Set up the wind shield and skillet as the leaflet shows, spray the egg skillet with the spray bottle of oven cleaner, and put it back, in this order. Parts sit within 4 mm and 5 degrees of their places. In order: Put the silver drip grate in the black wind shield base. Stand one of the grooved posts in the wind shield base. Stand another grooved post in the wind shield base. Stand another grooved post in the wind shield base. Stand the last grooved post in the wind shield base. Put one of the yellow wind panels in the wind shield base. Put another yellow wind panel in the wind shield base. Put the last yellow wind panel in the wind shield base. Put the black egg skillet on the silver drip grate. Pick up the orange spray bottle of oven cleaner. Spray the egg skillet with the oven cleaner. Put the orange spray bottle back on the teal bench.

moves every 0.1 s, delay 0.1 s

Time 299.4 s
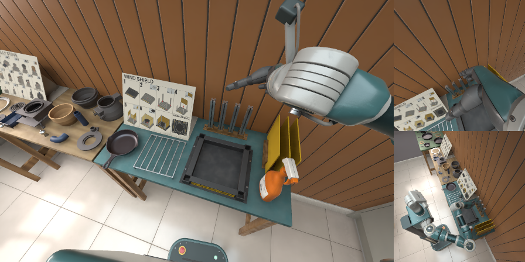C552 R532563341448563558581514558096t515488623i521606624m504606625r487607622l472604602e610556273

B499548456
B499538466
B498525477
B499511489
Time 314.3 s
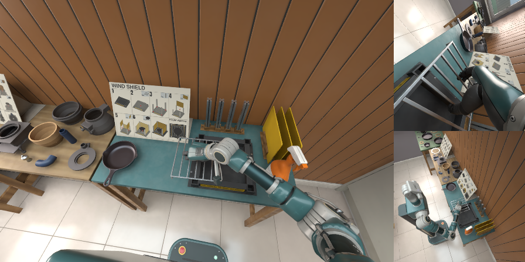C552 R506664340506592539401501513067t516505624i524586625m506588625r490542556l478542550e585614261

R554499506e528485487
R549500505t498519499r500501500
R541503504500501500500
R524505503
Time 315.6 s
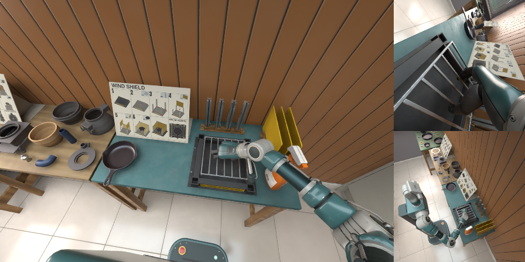C552 R532669343507592539401501514067t515505624i524586625m506588625r490543556l478542550e595609255

R498501499503501499500
R498504499
R499507499
R499509499
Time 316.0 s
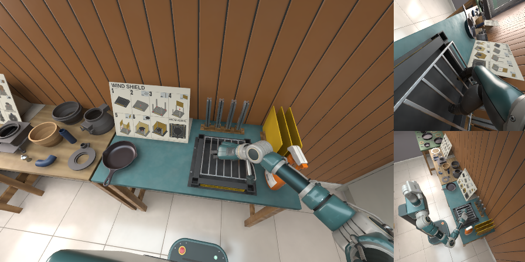C552 R532671344508591541401501515067t515505624i524586625m506588625r490543556l478542550e594610255

R499510499
R499514499
R499518499
R499516499
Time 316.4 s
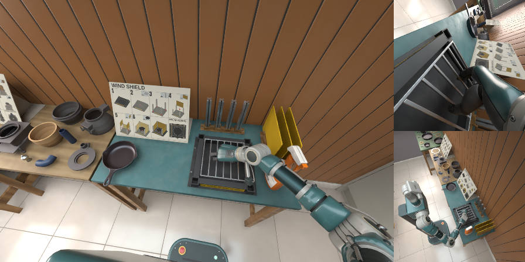C552 R533677344508591541401502515067t515505624i524586625m506588625r490543556l478542550e592612255

R499511499
R499505498
hold
hold
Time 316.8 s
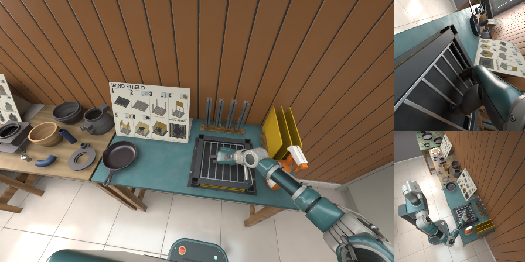C552 R532681344508591541401501515067t515505624i524586625m506588625r490543556l478542550e591613255

hold
R499500499t500510500i500496500m500495500
Rt501500500i500500501m500499500
Rt500499500i500501500m500501500
Rt500499500i500502500m500502500
Rt500499500i500502500m500502500
Rt500498500i500503500m500503500
Rt500494500i500507500m500506500r500499502l500498503
Rt500495500r500498506l500499503
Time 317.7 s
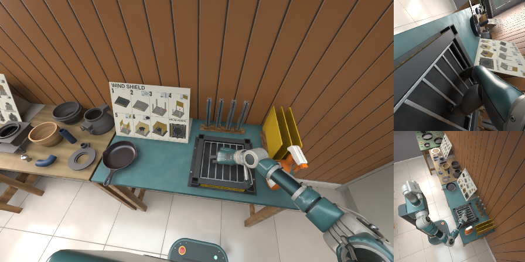C552 R533681344508591541401501515077t515500624i524592626m506593625r490543557l478541551e591613255

Rr500499505l501498506
hold
R499493500i500501500r500500502l500500502
R499480500r500500502l500500502
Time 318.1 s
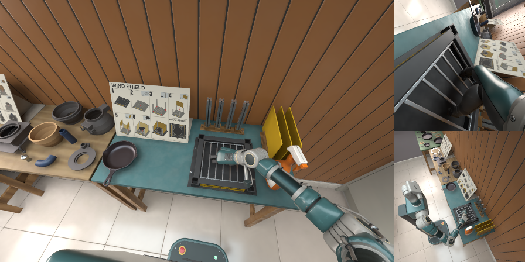C552 R533680344508591541401501515084t515497624i524596626m506596625r490541562l479540556e591613255

R501466502
R505456507r500500502
R505461508r500500502l500500502
R502479504
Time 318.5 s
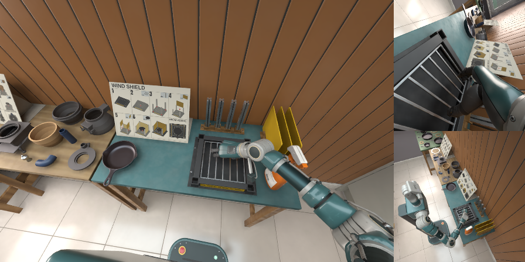C552 R534665346508591541401501515085t515497624i524596626m506596625r490541564l478540558e596608256

R499495500r500499501
Rr500499501
hold
R503491506t500506500i500496500m500494500
R511475517t500512500i500490500m500488500
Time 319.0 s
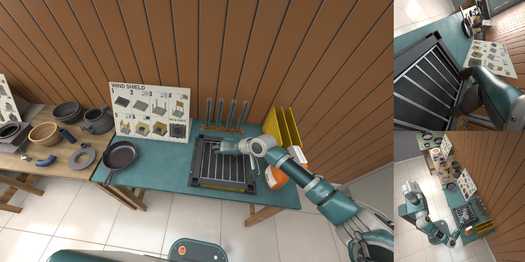C552 R534663346508591541401501515084t515497624i524596626m506596625r490540566l478540560e596607257

R518463527499500500500t500512500i500489500m500488500
R520460530t500512500i500490500m500488500
R520461531499500500500t500511500i500489500m500488500
R520460531499500500500t500511500i500489500m500494500
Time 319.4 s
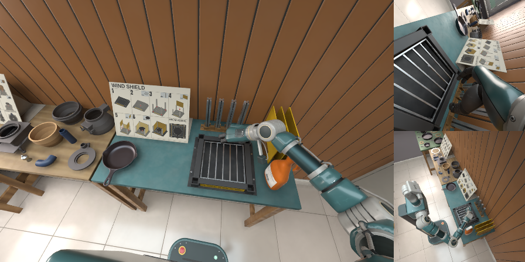C552 R542649358507591540401501515056t515512624i524583626m506581625r490540566l478540560e597600265

R520460530t500503500i500495500m500495500
R520460530499500500500t500502500i500496500
R520462531m500499500
R520463533499500500500t501507499i499494499m500497499r500500499l501500499
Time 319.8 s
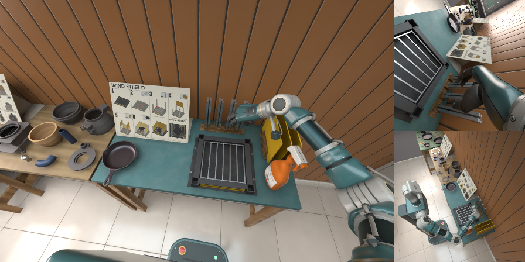C552 R551632371507592539401501515042t515518624i524575626m506574625r490540566l478540560e595592275

R518469538t501500500i500499500m500499500r499500500l501499500
R514478544t500506499i500497499m500496499r500500499l501500499
R509489542t500499500i500502500m500501500r500500501l500500501
R504498532500500499500
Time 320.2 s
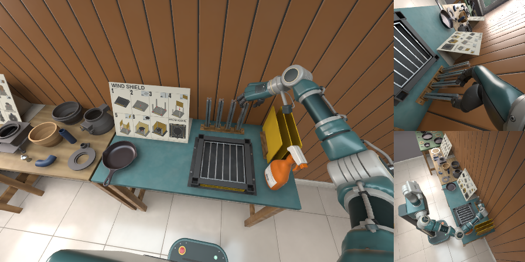C552 R558621388506592538401500515034t515522624i524571625m506572624r490540565l479539559e585583290

R501505519m500502501
R500508507
R500507500
hold
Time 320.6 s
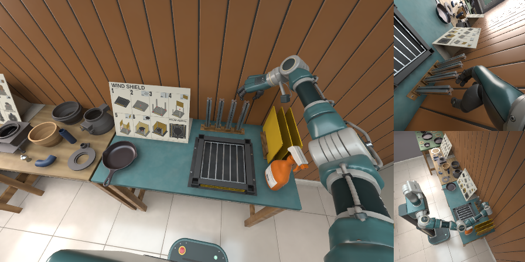C552 R560623395506592537401501515038t515521624i523573625m506574625r490540566l479539560e580580295

hold
hold
hold
R498499498
R498503498
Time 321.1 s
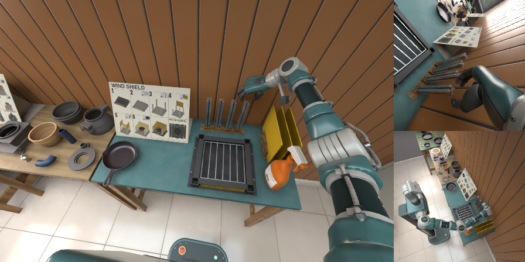C552 R560624395507592538401501515038t515521624i523573625m506574625r490540566l479539560e580581295

R497510497
R496516498
R497517498
R498513499500500501500
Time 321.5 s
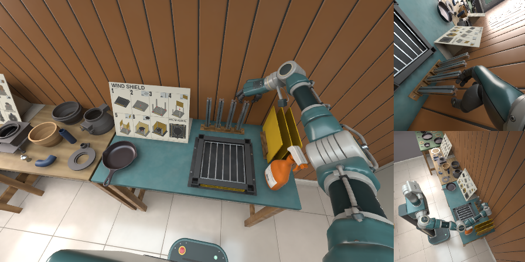C552 R559629395507592538401501515038t515521624i523573625m506574625r490540566l479539560e578583295

hold
R498501498500499500500
hold
hold
